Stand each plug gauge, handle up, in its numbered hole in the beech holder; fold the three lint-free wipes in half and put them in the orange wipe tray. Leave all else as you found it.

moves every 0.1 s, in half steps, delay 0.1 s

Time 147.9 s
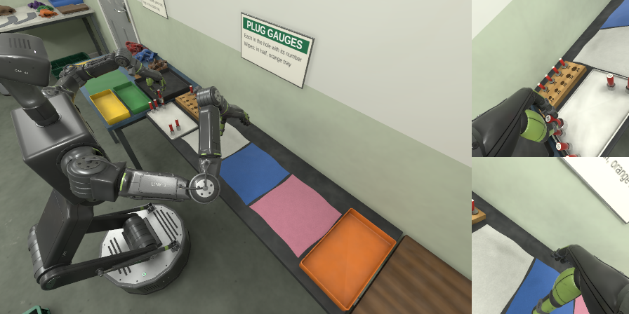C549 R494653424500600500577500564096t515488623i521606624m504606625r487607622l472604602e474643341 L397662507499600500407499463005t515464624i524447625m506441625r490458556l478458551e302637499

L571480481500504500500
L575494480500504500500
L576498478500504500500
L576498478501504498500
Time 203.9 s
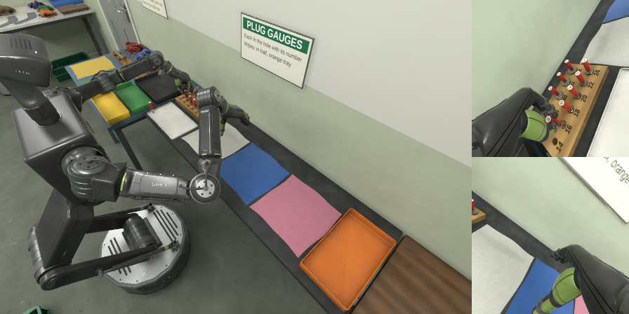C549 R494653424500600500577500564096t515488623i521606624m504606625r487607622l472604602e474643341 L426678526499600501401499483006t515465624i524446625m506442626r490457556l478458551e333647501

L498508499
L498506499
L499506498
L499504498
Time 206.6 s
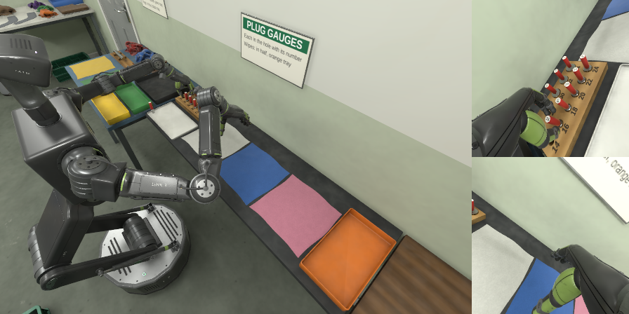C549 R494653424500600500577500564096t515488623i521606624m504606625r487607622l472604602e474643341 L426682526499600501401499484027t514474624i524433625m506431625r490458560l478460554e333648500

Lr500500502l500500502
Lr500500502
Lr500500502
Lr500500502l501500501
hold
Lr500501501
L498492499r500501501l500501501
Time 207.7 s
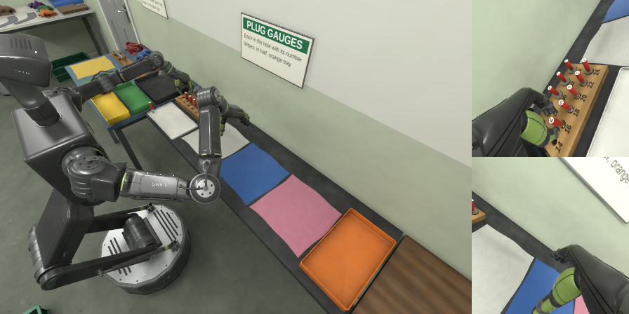C549 R494653424500600500577500564096t515488623i521606624m504606625r487607622l472604602e474643341 L426677526499600501401499483027t515474624i524433626m506432625r490460566l478461560e333647501

L493436494500504500500
L473446485500506500500
L450464477500508500500
L437482471500510500500
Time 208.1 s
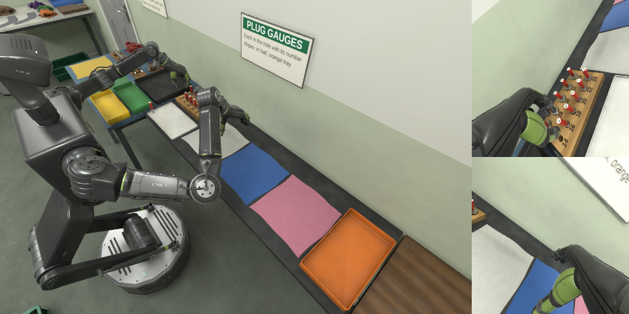C549 R495653424500600500577500564096t515488623i521606624m504606625r487607622l472604602e474643341 L422666524499600501401499486027t515474624i524433626m506432625r490460566l478461560e332643502

L431492470500510500500
L432498468499508502500
L432498468498508501500
L432498468498508501500
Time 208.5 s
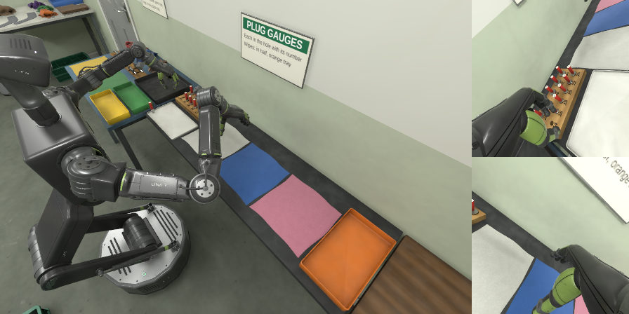C549 R494653424500600500577500564096t515488623i521606624m504606625r487607622l472604602e474643341 L408664518499600501400499493027t515474624i524433626m506432625r490460566l478461560e317642502

L432498468500508500500
L432498468500510500500
L431498470498510501500
L435500471498508501500
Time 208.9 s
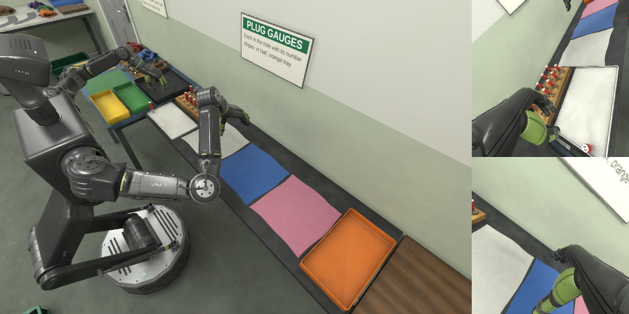C549 R494653424500600500577500564096t515488623i521606624m504606625r487607622l472604602e474643341 L392664511499600501400499500027t515474624i524433626m506432625r490460566l478461560e301639498

L439508472
L454520478500502500500
L473530485
L487530493
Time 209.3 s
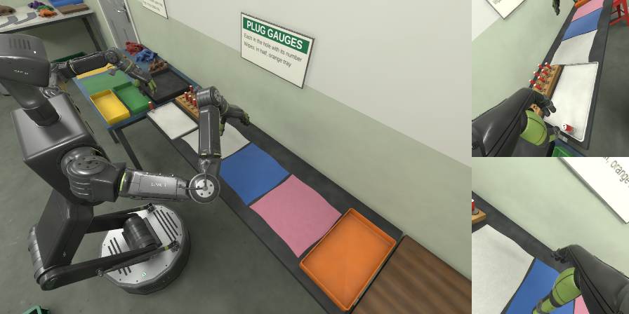C549 R494653424500600500577500564096t515488623i521606624m504606625r487607622l472604602e474643341 L381667506499600501400499503027t515474624i524433626m506432625r490460566l478461560e286630493

L495522497
L498510499
hold
hold
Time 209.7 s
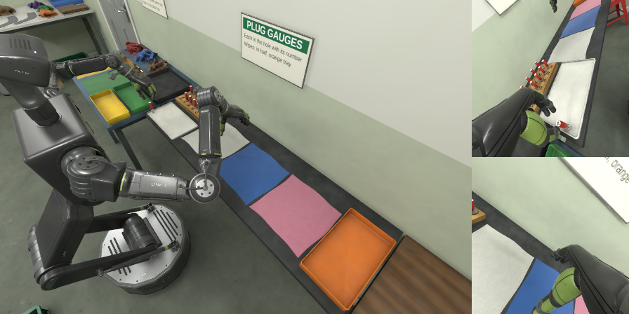C549 R494653424500600500577500564096t515488623i521606624m504606625r487607622l472604602e474643341 L380672506499600500400499503027t515474624i524433626m506432625r490460566l478461560e283628491

hold
L499502498
L499506498
L499510498
L499514498
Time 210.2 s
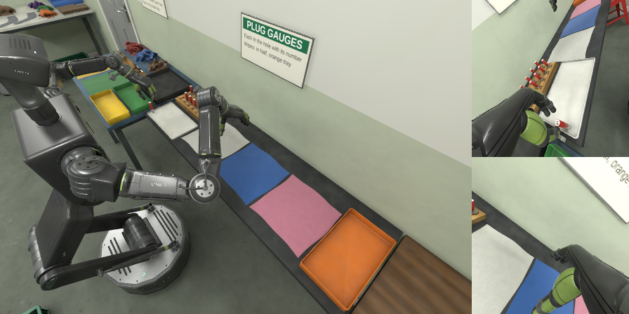C549 R494653424500600500577500564096t515488623i521606624m504606625r487607622l472604602e474643341 L379673506499600500400499503027t515474624i524433626m506432625r490460566l478461560e283628491

L499518498
L499518498
L498518499
L500518500
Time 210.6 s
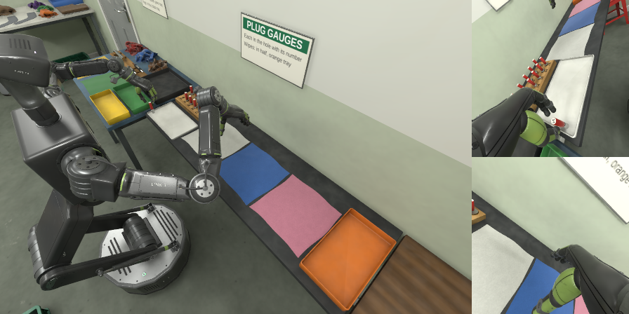C549 R494653424500600500577500564096t515488623i521606624m504606625r487607622l472604602e474643341 L379677506499600500400499503027t515474624i524433626m506432625r490460566l478461560e283628491

L501516498
L501514498
L499512498
L499508498
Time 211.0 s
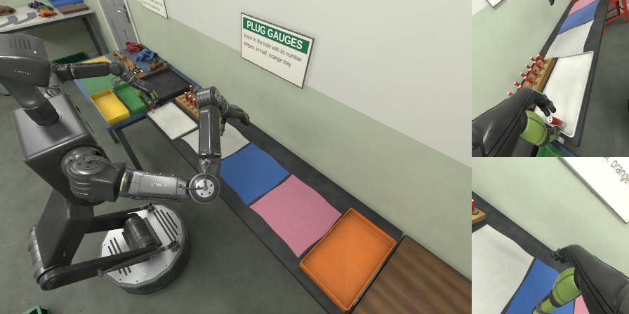C549 R494653424500600500577500564096t515488623i521606624m504606625r487607622l472604602e474643341 L379681506499600500400499503027t515474624i524433626m506432625r490460566l478461560e283629491

hold
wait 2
Lt500494500i500506500m500505500
hold
Li500506500m500505500
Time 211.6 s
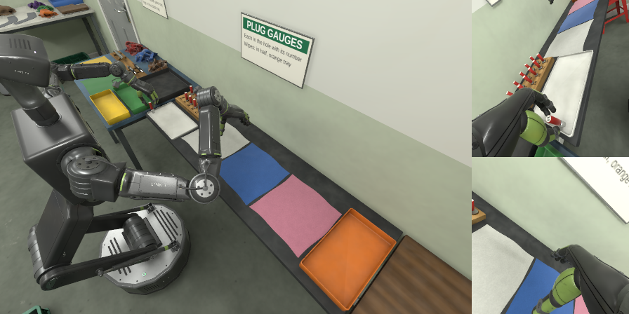C549 R494653424500600500577500564096t515488623i521606624m504606625r487607622l472604602e474643341 L379682506499600500400499503025t515473625i524434626m506433625r490460566l478461560e283629491

Lt500495500i500506500m500505500
Lt500495500i500506500m500505500
Lt500495500i500506500m500505500
Lt500499500i500507500
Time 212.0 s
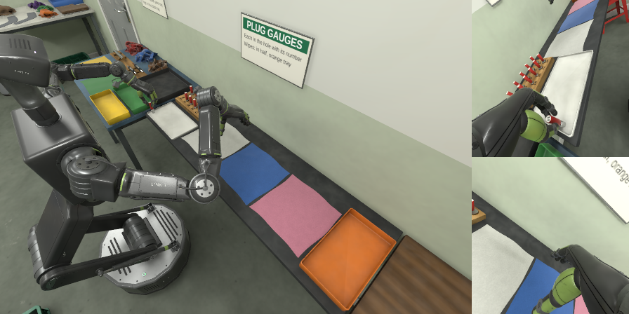C549 R494653424500600500577500564096t515488623i521606624m504606625r487607622l472604602e474643341 L379682506499600500400499503011t515466625i524442626m506440626r490460566l478461560e283629491

Lt500498499i500504499m500501499
Lt501493497i499503498m500503498r500500499l501499499
Lt501487496i499503498m500505498r500500497l501499498
Lt501489497i499502499m500505498l501500497
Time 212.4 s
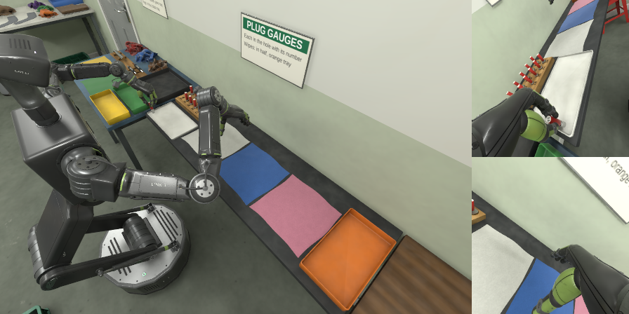C549 R494653424500600500577500564096t515488623i521606624m504606625r487607622l472604602e474643341 L379682506499600500400499503007t515466624i524446626m506441625r490460566l479461559e283629491

Li499503499r500500497l501500497
Lm500506497r500500497
Li499504498r500500497l500500498
Lr500500497l500500498
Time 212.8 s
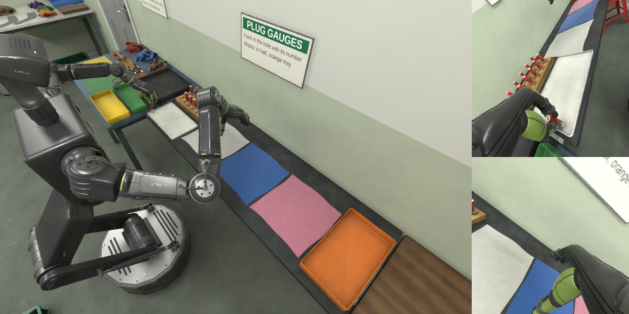C549 R494653424500600500577500564096t515488623i521606624m504606625r487607622l472604602e474643341 L379682506499600500400499503006t515464624i524445626m506441626r490460562l479461556e283629491

hold
Lr500499497l500499498
L499494498
L499488498
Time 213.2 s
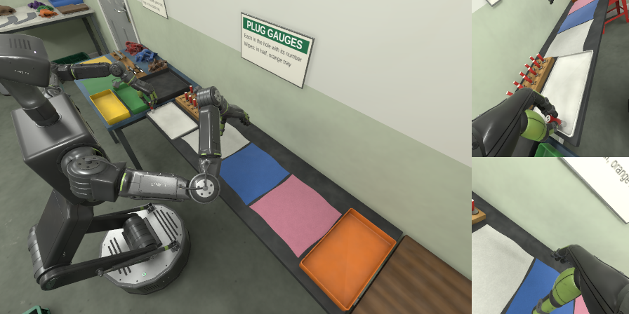C549 R494653424500600500577500564096t515488623i521606624m504606625r487607622l472604602e474643341 L379682506499600500400499503006t515464624i524445625m506441625r490460559l479460554e283629491

L501476496i499503499r500499498l500499498
L501464496
L499452498
L499442498t501492498r499499499l500499499
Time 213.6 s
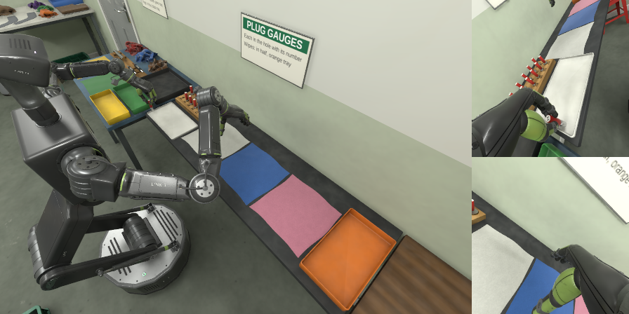C549 R494653424500600500577500564096t515488623i521606624m504606625r487607622l472604602e474643341 L379678506499600500400499503006t515464624i524445625m506441625r490459557l478459552e283628491

L502434499
L506430502498498499500t501490497i499504499m500507497r499498499
L518436511498496499500t500489496e530520518
L537452524500494500500t500488496i499505498m500508497e556532529
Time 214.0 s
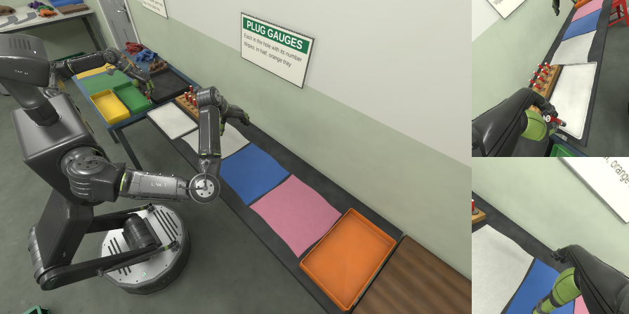C549 R494653424500600500577500564096t515488623i521606624m504606625r487607622l472604602e474643341 L380664506499600500400499502006t515464624i524445625m506441625r490458556l478458551e284629492

L551472536500492500500e572534533
L558488540500492500500e575536528
L559496542502492501500e576530524
L559498542502492501500
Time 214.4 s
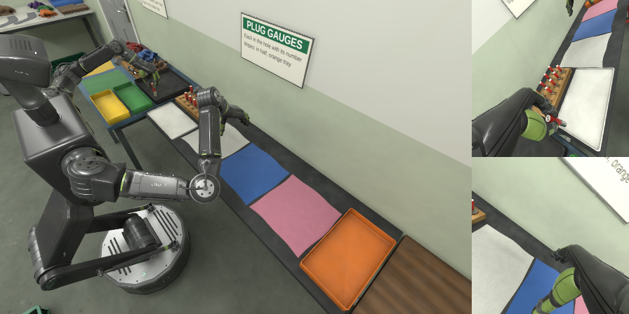C549 R494653424500600500577500564096t515488623i521606624m504606625r487607622l472604602e474643341 L390658514499600499400499497006t515464624i524446625m507441626r490457556l478458551e299636498

L560498540500492500500
L560496540501492498500
L557498542502492499500
L557498542502492499500
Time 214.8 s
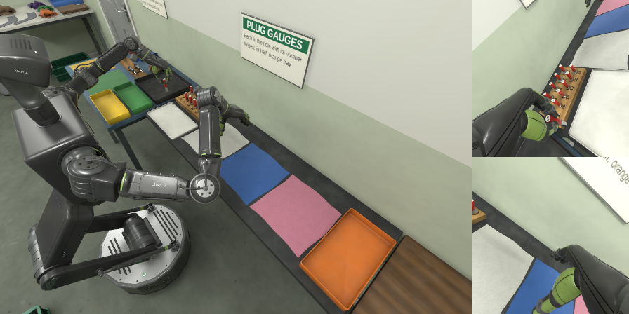C549 R494653424500600500577500564096t515488623i521606624m504606625r487607622l472604602e474643341 L404658524499600499400499491006t515464624i524446625m507441626r490457556l478458551e315640502

L556506539502492499500
L553518536500490500500
L538534529500492500500
L521550514
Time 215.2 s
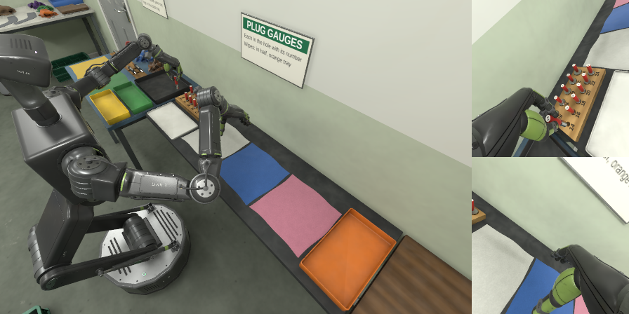C549 R494653424500600500577500564096t515488623i521606624m504606625r487607622l472604602e474643341 L416660533499600499401498485006t515464624i524446625m507441626r490457556l478458551e330640503

L507552504
L500546500
L498534499
L498522499
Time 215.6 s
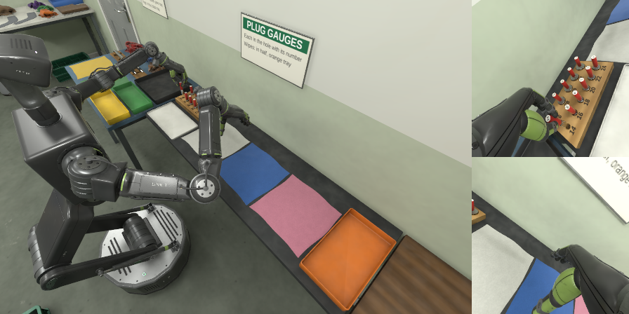C549 R494653424500600500577500564096t515488623i521606624m504606625r487607622l472604602e474643341 L419672535499600499401499483006t515464624i524446625m507441626r490457556l478458551e331644502

L499510498
hold
hold
hold
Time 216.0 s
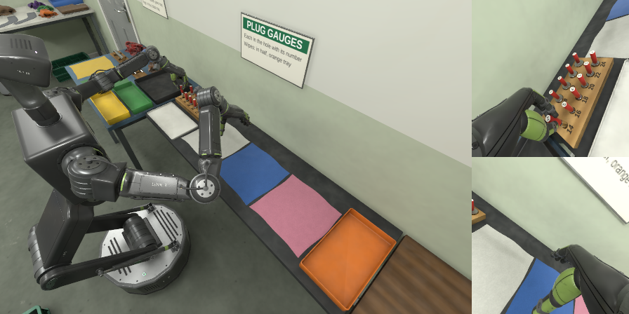C549 R494653424500600500577500564096t515488623i521606624m504606625r487607622l472604602e474643341 L419675535499600499401499483006t515464624i524446625m507441626r490457556l478458551e331646501

L499498498502500499500i499504499m499509496
L499500498506500500500
L497500495508500500500
L497500495507500498500
L499502496504500499500
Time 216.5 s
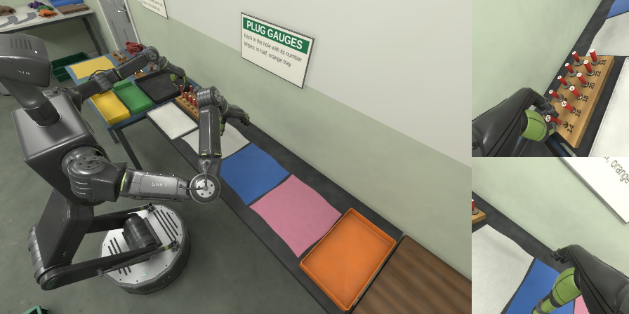C549 R494653424500600500577500564096t515488623i521606624m504606625r487607622l472604602e474643341 L419676535499600503401500483005t515464624i524445625m506441626r490457556l478458551e329646501

hold
L501500498
L499502498
L499504498
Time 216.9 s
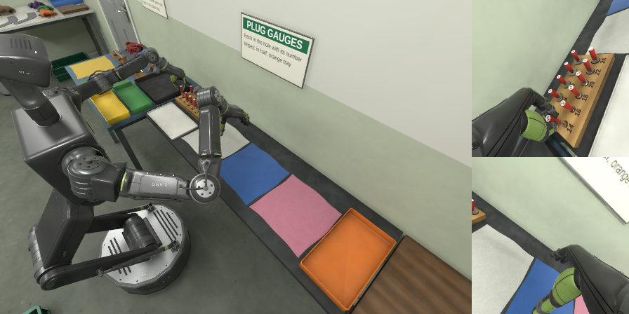C549 R494653424500600500577500564096t515488623i521606624m504606625r487607622l472604602e474643341 L419676535499600505401500483005t515464624i524446625m506441626r490457556l478458551e328647501

L499504498
L499506498
L499508498
L499510498
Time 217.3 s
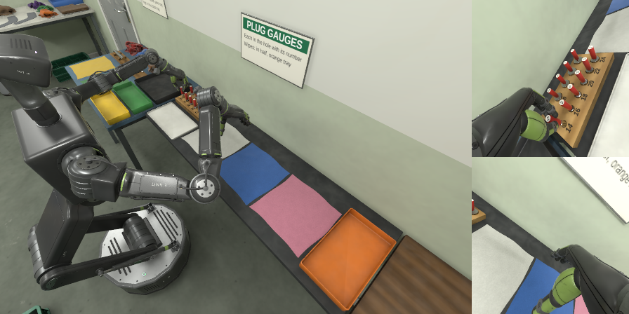C549 R494653424500600500577500564096t515488623i521606624m504606625r487607622l472604602e474643341 L419678535500600505401500483005t515464624i524446625m506441626r490457556l478458551e328648501

L498508499e498500499
L500506500e498498499
L501504498
L499504498
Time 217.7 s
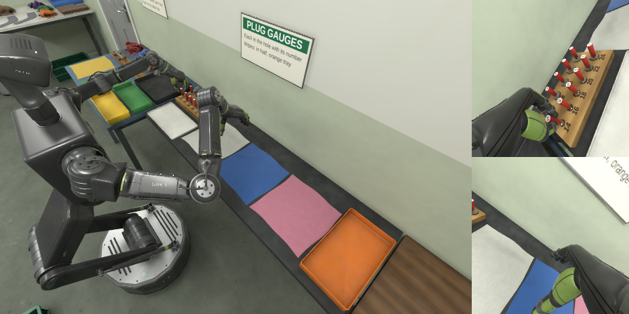C549 R494653424500600500577500564096t515488623i521606624m504606625r487607622l472604602e474643341 L419681535500600505401500483005t515464624i524446625m506441626r490457556l478458551e328648501

L499504498
L499502498
L499502498
L498502499
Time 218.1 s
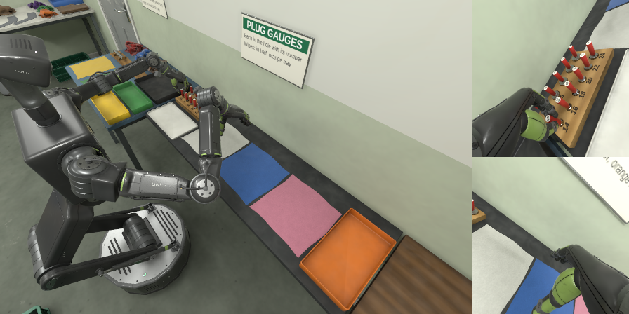C549 R494653424500600500577500564096t515488623i521606624m504606625r487607622l472604602e474643341 L419682535500600505401500483005t515464624i524446625m506441626r490457556l478458551e327648500

L498502499
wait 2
Lt500494498i499502499m500504498
Lt500499500i500500501m500501500
Lt500502500i500498500m500498500
Lt500504500i500496500m500496500
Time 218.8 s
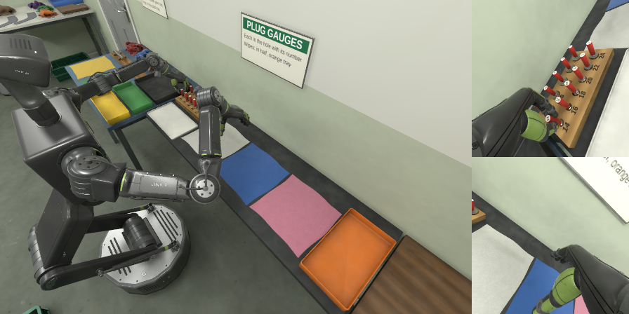C549 R494653424500600500577500564096t515488623i521606624m504606625r487607622l472604602e474643341 L419682535500600505401501483007t515465624i524445626m506440626r490457556l478458551e327648500

Lt500510500i500490499m500490500r500501502l500501501
Lt500510500i501485500m500490500r501504503l501503503
Lt500506500i500490500m500495500r500501505l500501504
Li499496500r500501504l500501503
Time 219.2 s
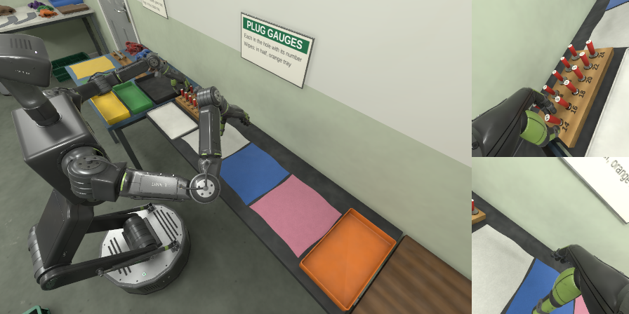C549 R494653424500600500577500564096t515488623i521606624m504606625r487607622l472604602e474643341 L419683535499600505401500483027t515474624i525433625m506431626r490459558l478460553e327649500

Li499501500m500502500r500498505l501501506
Lr500501505
Lr500501504
Lr500501503
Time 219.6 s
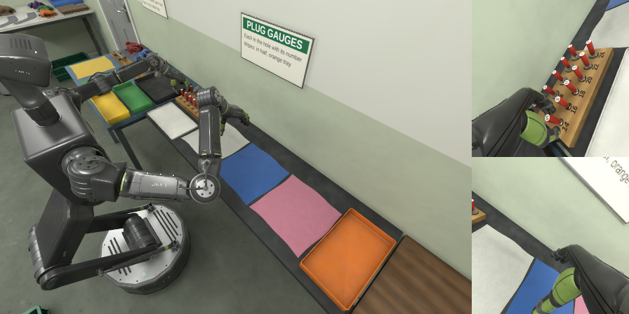C549 R494653424500600500577500564096t515488623i521606624m504606625r487607622l472604602e474643341 L419683535499600505401500483027t515475624i524432625m506432626r490459564l479461559e327649500

hold
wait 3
L499494498
L499490498
L501484498
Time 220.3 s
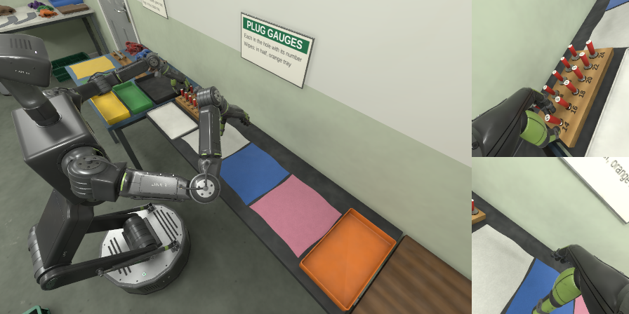C549 R494653424500600500577500564096t515488623i521606624m504606625r487607622l472604602e474643341 L419682535499600505401500483027t515475624i524432625m506432626r490460566l479461559e327649500

L501478498
L499472498
L499468498
L499464498
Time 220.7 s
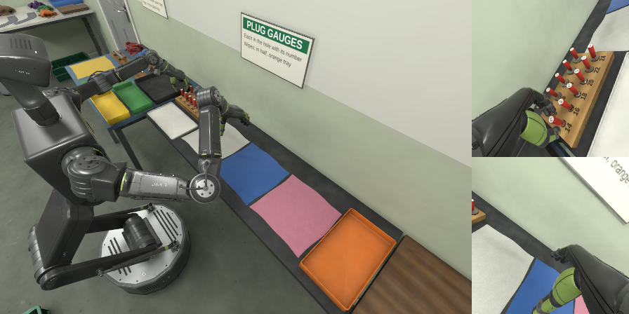C549 R494653424500600500577500564096t515488623i521606624m504606625r487607622l472604602e474643341 L419678535500600505401500483027t515475624i524432625m506432626r490460566l479461559e328647501

L499462496
L501462496500506500500
L502462494500514500500
L501462490500522500500
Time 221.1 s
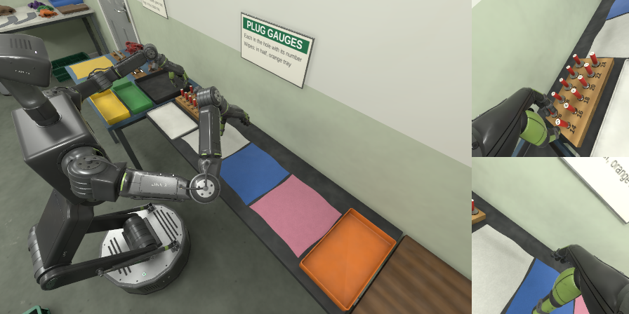C549 R494653424500600500577500564096t515488623i521606624m504606625r487607622l472604602e474643341 L419671535500600505401500485027t515475624i524432625m506432626r490460566l479461559e329644502

L502464484500526500500
L504470476498528501500
L505476472498528501500
L509484467499528502500
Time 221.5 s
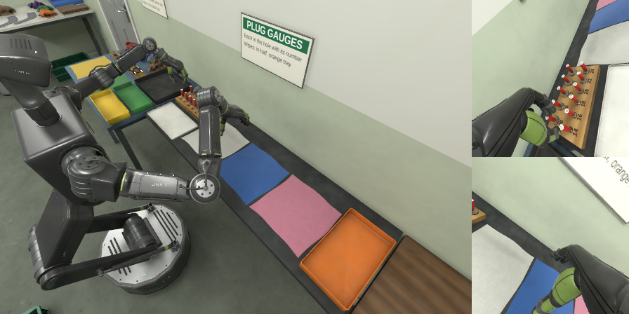C549 R494653424500600500577500564096t515488623i521606624m504606625r487607622l472604602e474643341 L420663531500600504400500504027t515475624i524432625m506432626r490460566l479461559e333641502

L507490465499528502500
L508494463498528501500
L508494463498528499500
L508494463498528499500
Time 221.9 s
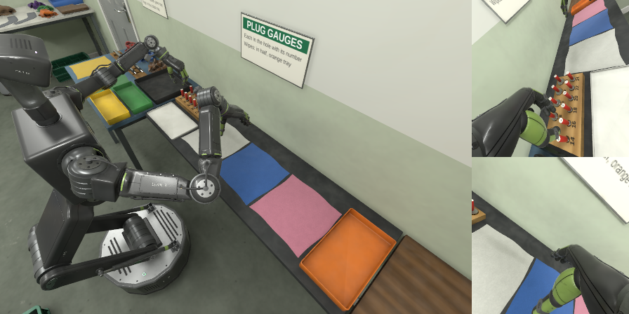C549 R494653424500600500577500564096t515488623i521606624m504606625r487607622l472604602e474643341 L422661524500600503403499525027t515475624i524432625m506432626r490460566l479461559e337640502

L507496465498528501500
L509496467499526502500
L506496469499524502500
L505496472498520501500
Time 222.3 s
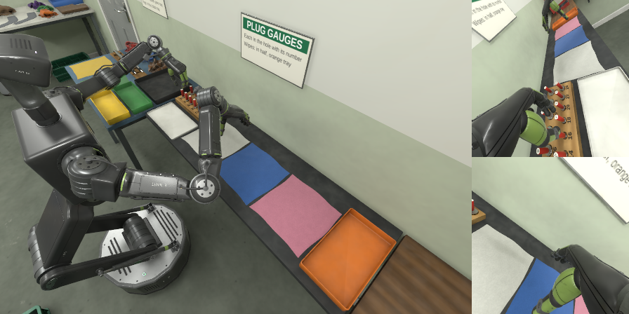C549 R494653424500600500577500564096t515488623i521606624m504606625r487607622l472604602e474643341 L424661517500600501411499545027t515475624i524432625m506432626r490460566l479461559e341640501

L504496478498516499500
L502496484500512500500
L501496490500506500500
L500498494
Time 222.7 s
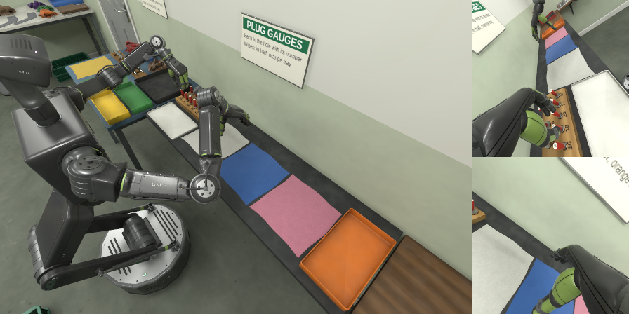C549 R494653424500600500577500564096t515488623i521606624m504606625r487607622l472604602e474643341 L425660512499600501417499556027t515475624i524432625m506432626r490460566l479461559e344640501

hold
hold
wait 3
L496498499
hold
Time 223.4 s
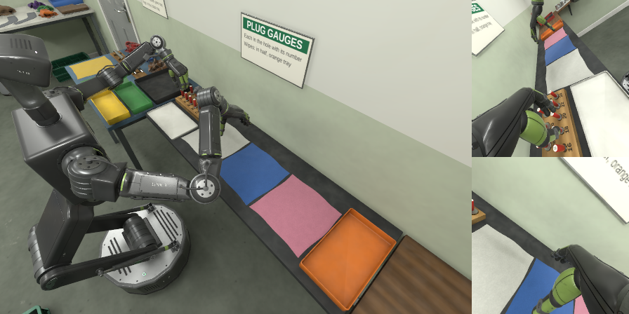C549 R495653424500600500577500564096t515488623i521606624m504606625r487607622l472604602e474643341 L425660511499600500418499557027t515475624i524432625m506432626r490460566l479461559e345640500

L498498499500502500500
hold
hold
hold
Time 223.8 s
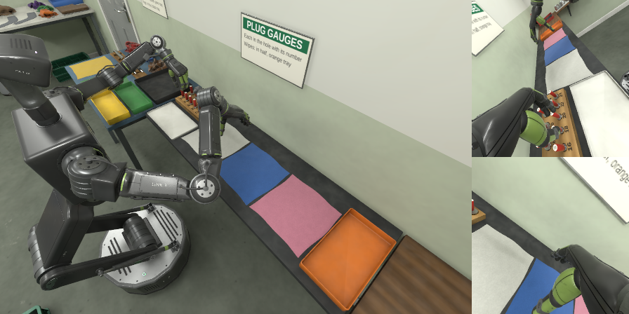C549 R495653424500600500577500564096t515488623i521606624m504606625r487607622l472604602e474643341 L425660512499600500418499558027t515475624i524432625m506432626r490460566l479461559e345640500

Lt500504501i500494501m500498500r500500501
Lt499515502i500483502m500488501r500502512l500501504
Lt500528501i498470501m499479502r498492537l500499526
Lt500531498i497470498m498473501r497461553l497476546
Lt501524497i498481497m498474499r495435542l492441540
